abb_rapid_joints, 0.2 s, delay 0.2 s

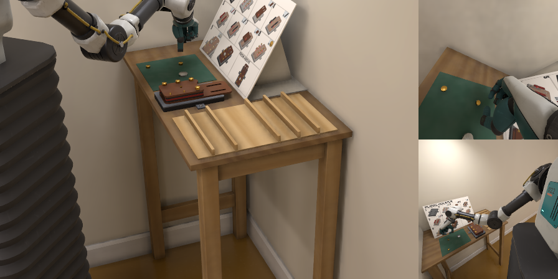R joints 38 3 65 19 -70 -26, 632 -215 52, -1 0 -100, 92 40 -1, 8, tips 17 30 107, 18 64 108, 7 44 74, -10 40 66, -22 39 60. Torso joints 438. Base. Camera -1104 -1148 851, 78 38 -50, 42 -91 -4
MoveAbsJ [38.4,3.4,65.1,18.6,-70.3,-26.0], vmax, fine, tool0;
g_MoveTo 8.3;
Set_thumb [17.2,30.5,106.6];
Set_index [17.6,64.0,107.9];
Set_middle [6.5,43.6,73.9];
Set_ring [-9.5,39.9,65.6];
Set_little [-21.5,39.3,59.6];
Set_torso [437.6];
Set_base [0.0,0.0,0.0];

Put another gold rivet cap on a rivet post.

MoveAbsJ [40.6,2.1,55.2,18.1,-62.2,-28.0], vmax, fine, tool0;
g_MoveTo 8.2;
Set_index [17.3,63.2,107.9];
Set_middle [6.1,43.6,73.7];
Set_ring [-9.6,39.9,65.6];
Set_little [-21.2,39.4,59.1];
Set_base [-0.1,-0.1,0.0];
